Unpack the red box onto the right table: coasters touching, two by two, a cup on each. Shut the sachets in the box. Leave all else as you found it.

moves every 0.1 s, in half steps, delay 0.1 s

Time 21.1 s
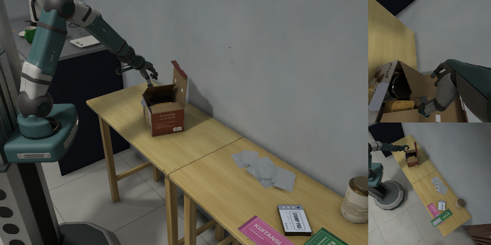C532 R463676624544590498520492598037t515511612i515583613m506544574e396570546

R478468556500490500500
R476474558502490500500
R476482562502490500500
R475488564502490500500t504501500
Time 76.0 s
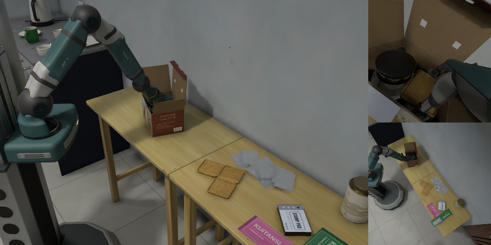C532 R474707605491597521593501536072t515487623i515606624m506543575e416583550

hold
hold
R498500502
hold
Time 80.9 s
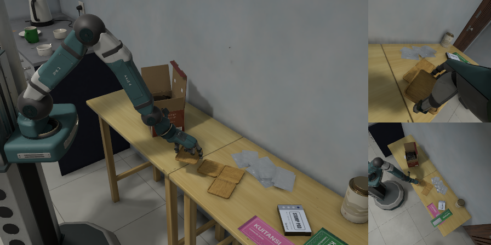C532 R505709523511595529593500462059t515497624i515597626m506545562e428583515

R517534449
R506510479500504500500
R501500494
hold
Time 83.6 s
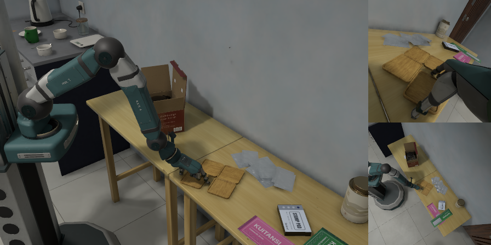C532 R509728513515595529589500455071t515488623i515604624m506543570e441598510

R498488498497500474500
R504488496497500472500
R513492493496500479500
R521498492
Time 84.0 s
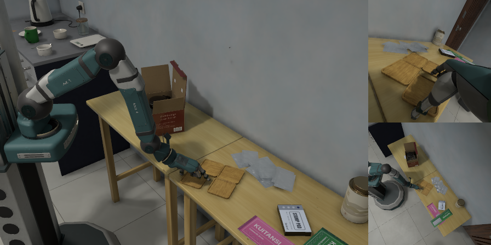C532 R510725513530591527588484455071t515487623i515604624m506544574e442599510

R525500490498500498500
R525500488
R521498490498500500500
R515500493
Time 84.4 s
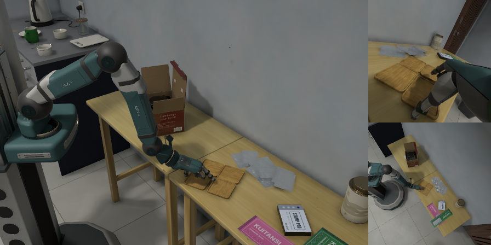C532 R515725511534590526587480456071t515487623i515604624m506544574e443601509

R511500495
hold
hold
hold
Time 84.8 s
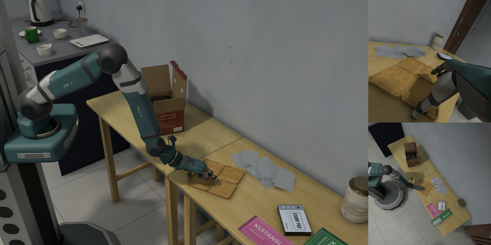C532 R517725510534591525587480456072t515487623i515604624m506544574e443602509

R496482502502500504500
R491462507501500506500
R481442526503496508500
R471432547503492508500
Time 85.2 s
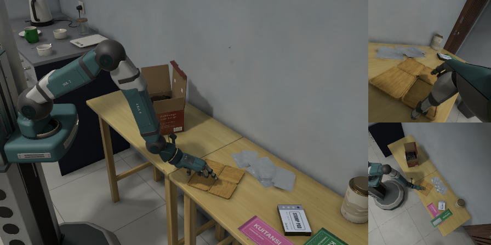C532 R516721511532591526588482456072t515487623i515604624m506544574e441598509

R460426574503488506500
R450428593504484504500
R446432601504482504500
R446432601504480504500
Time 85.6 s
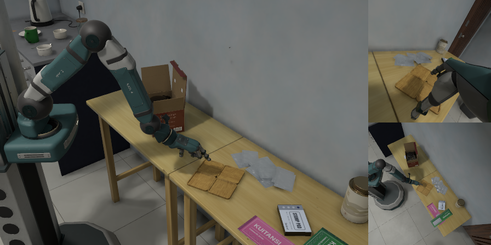C532 R508707524526592530592487462071t515487623i515604624m506544574e430584515

R441432603503480506500
R439432602503480506500
R437430602503478506500
R436430600504478504500
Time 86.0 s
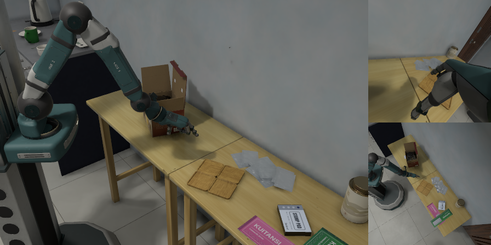C532 R496693544518592535596491475071t515487623i515604624m506544574e414572522

R435434602504478504500
R435440606503476506500
R438452614501474506500
R444462621502472504500
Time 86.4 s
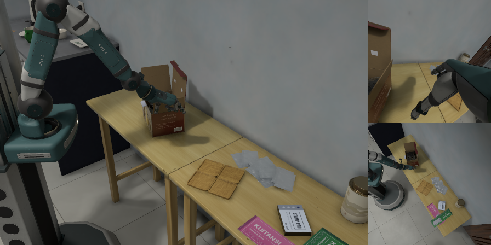C532 R483679564509592538599494490071t515487623i515604624m506544574e397565525

R449476630502472504500
R452488634502472504500
R456496636502472504500
R456500636502472504500
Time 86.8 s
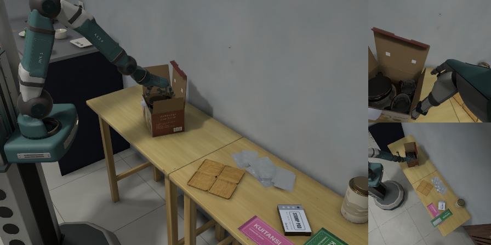C532 R472673589499592539599497510071t515487623i515604624m506544574e392564529

R456504634502474504500
R461512629502478504500
R480540602502484502500
R497564572502490500500
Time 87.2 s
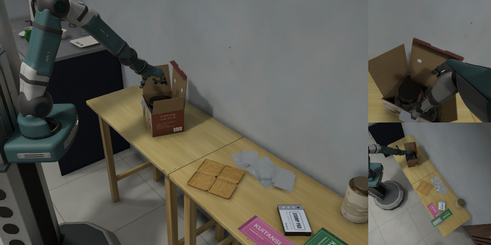C532 R463674615489592538596500528071t515487623i515604624m506544574e396568539

R502552538
hold
hold
R498500500500500500500
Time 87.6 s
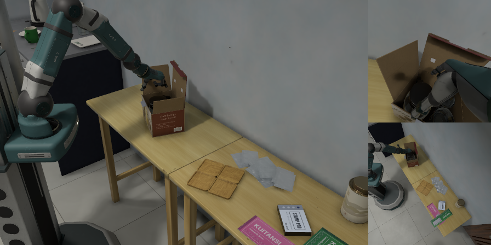C532 R463683624487592538595500532071t515487623i515604624m506544574e401573548

hold
hold
Rm500500504
Ri503502500m499503521
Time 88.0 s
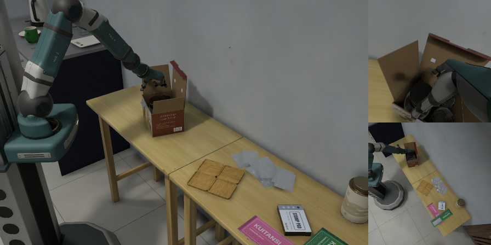C532 R463683625487592538595500532071t515487623i515604624m506544574e401573548

Ri505502500m498524542
Ri505501500m498548544
Rm499557528
Rm500534510
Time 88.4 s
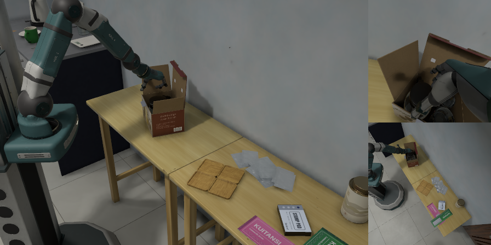C532 R463683625487592538595500532083t515487623i520606624m504565616e401573548

Rm500519500
Rm500508499
R502502500
R513522507506506499500
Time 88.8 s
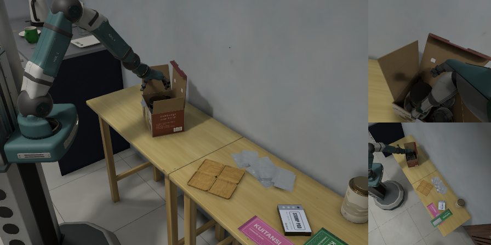C532 R463683625487592538595500532096t515488623i521604625m504604625e401573548

R525542513514510497500
R523552512514510497500
R515552508510506499500
R508546503
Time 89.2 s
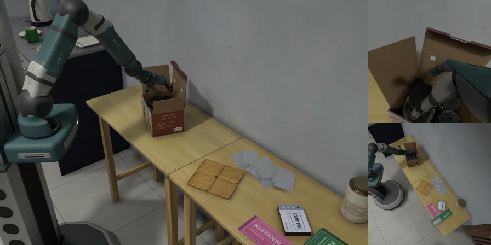C532 R466690627490589545596497527096t515488623i521604625m504606625e406578552

R504540500
R500536498
R498534498
R500536498
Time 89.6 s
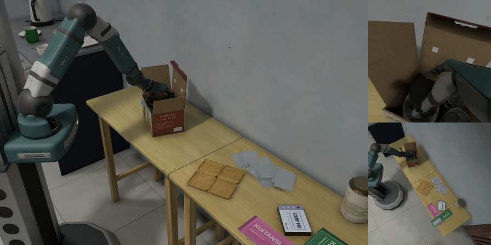C532 R467699627491588547597496526096t515488623i521604625m504606625e411583557

R500534500
R500522500
hold
hold
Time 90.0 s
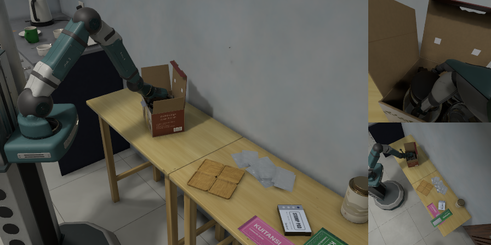C532 R467706628491588547597496526096t515487623i521604625m504606625e413587559

R500500498500500500500t500501500i500502499
hold
Ri500501500m500488500
Ri500501500
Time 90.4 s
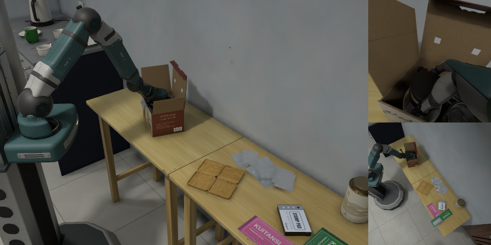C532 R467706627491588547597496526096t515488623i521603625m504606625e413587559

Rm500488500
Rt500507502i500499500m500501500
Rt500519503i500492502m500499500
Rt500529503i500485503m500495500
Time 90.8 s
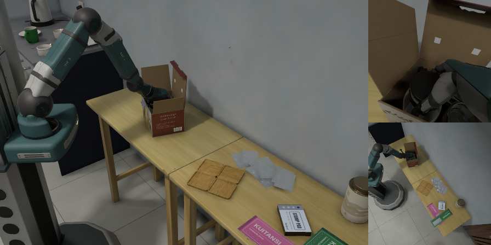C532 R467706627491588547597496526093t515491624i521602625m504595625e413587559

Rt501535501i499480503m500490500
Rt501531501i499480503
R502502500
Rt502530501i499482503
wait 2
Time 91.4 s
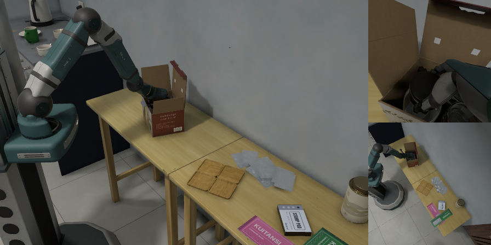C532 R467706627491588547597496526082t515497624i522599626m504589625e413587559

R500486500
R500468500
R500440502
R500418500
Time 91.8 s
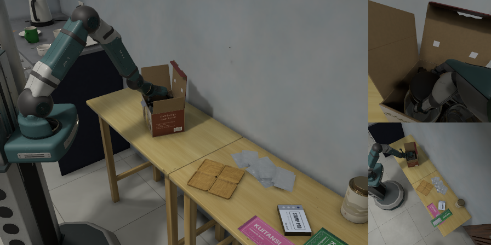C532 R467702627491588547597496526082t514497624i522599626m504590626e412585558

R500408500
R500410500
R500410500
R498410498
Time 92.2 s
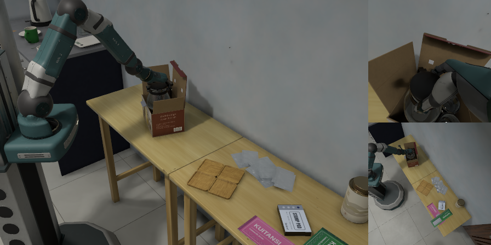C532 R467683627491588547597496526082t514497624i522599626m504590626e405576550

R495410491
R490410481500502500500
R484412462500504500500
R484420444500506500500t504529501i498483503
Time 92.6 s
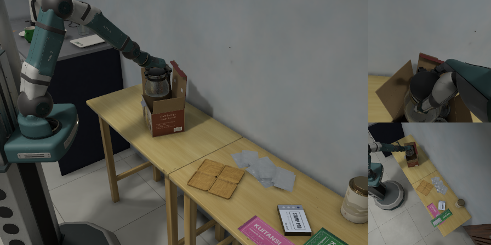C532 R466665624492588547597496525082t514497624i522599626m504590626e396568541

R496436419500512500500
R512458399500518500500
R528480384500522500500
R537494377500526500500
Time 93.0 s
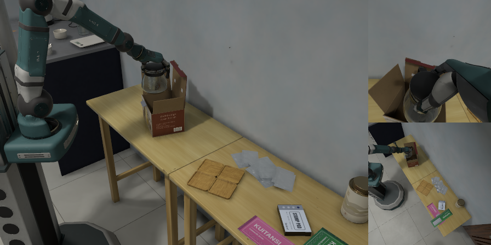C532 R466653607496588548599496515081t516498624i521598627m504590626e385562528

R543500376498528500500
R547502374498528500500
R555510377498530500500
R564516382500530500500
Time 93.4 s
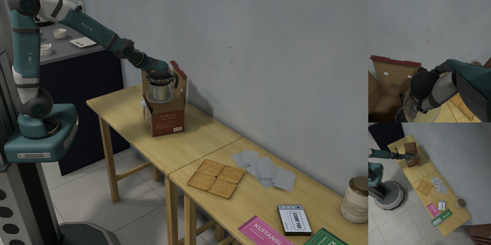C532 R475654582506588548600496496081t516498624i521598627m504590626e380561520

R574526389500530500500
R583532394498528500500t501529501i499483503m501495500
R590538403498526500500
R594542407498524500500
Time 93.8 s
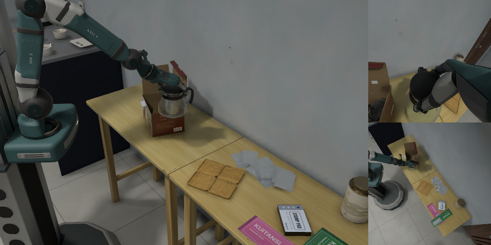C532 R490659561515588546597496476081t515498625i520598627m504590626e386561520

R594542409500522498500
R592542409500522498500
R588542408500520498500
R586542408498520500500
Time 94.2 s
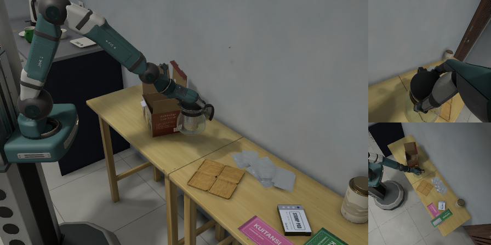C532 R509668543522588543592497461081t515499625i520599626m504591626e402566520

R582540408500518500500
R578538409500518498500
R574538409500516498500
R572538407498516498500
